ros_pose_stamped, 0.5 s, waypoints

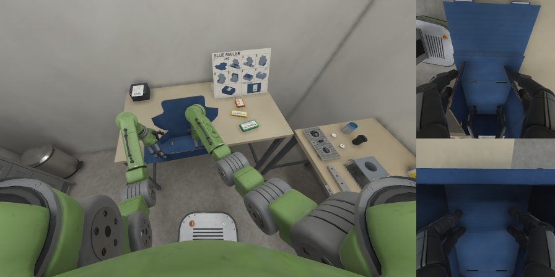R 553 59 817, 0 0 -100, -97 -23 0, 82, tips 18 -49 147, 18 49 147, -18 49 147, -18 -48 147. L 501 263 857, 7 -30 -95, 98 20 0, 93, tips 18 52 147, 18 -57 147, -18 -72 146, -18 74 146. Base. Head 0 57. Camera 100 1 1565, 54 0 -84, 0 -100 0
right_pose: {position: {x: 0.5525, y: 0.0588, z: 0.8175}, orientation: {x: -0.783, y: 0.622, z: 0.000, w: 0.002}}
right_gripper: {position: 0.0816}
right_thumb: {thumb_x: 0.0182, thumb_y: -0.0490, thumb_z: 0.1466}
right_index: {index_x: 0.0184, index_y: 0.0486, index_z: 0.1465}
right_middle: {middle_x: -0.0184, middle_y: 0.0490, middle_z: 0.1466}
right_ring: {ring_x: -0.0184, ring_y: -0.0481, ring_z: 0.1468}
left_pose: {position: {x: 0.5010, y: 0.2631, z: 0.8573}, orientation: {x: 0.624, y: 0.765, z: -0.098, w: 0.122}}
left_gripper: {position: 0.0932}
left_thumb: {thumb_x: 0.0182, thumb_y: 0.0522, thumb_z: 0.1467}
left_index: {index_x: 0.0184, index_y: -0.0570, index_z: 0.1465}
left_middle: {middle_x: -0.0184, middle_y: -0.0725, middle_z: 0.1465}
left_ring: {ring_x: -0.0184, ring_y: 0.0741, ring_z: 0.1463}
base: {forward: 0.0000, left: 0.0000, turn_left: 0.000}
head: {pan: -0.002, tilt: 1.002}

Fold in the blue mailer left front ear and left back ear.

right_pose: {position: {x: 0.5462, y: 0.0550, z: 0.7987}, orientation: {x: -0.781, y: 0.625, z: -0.003, w: 0.003}}
right_gripper: {position: 0.0833}
right_thumb: {thumb_x: 0.0182, thumb_y: -0.0488, thumb_z: 0.1464}
right_index: {index_x: 0.0184, index_y: 0.0506, index_z: 0.1477}
right_middle: {middle_x: -0.0184, middle_y: 0.0498, middle_z: 0.1473}
right_ring: {ring_x: -0.0184, ring_y: -0.0421, ring_z: 0.1468}
left_pose: {position: {x: 0.5028, y: 0.2580, z: 0.8573}, orientation: {x: 0.629, y: 0.769, z: -0.071, w: 0.088}}
left_gripper: {position: 0.0914}
left_thumb: {thumb_x: 0.0181, thumb_y: 0.0502, thumb_z: 0.1466}
left_index: {index_x: 0.0184, index_y: -0.0576, index_z: 0.1464}
left_middle: {middle_x: -0.0184, middle_y: -0.0724, middle_z: 0.1466}
left_ring: {ring_x: -0.0184, ring_y: 0.0736, ring_z: 0.1465}
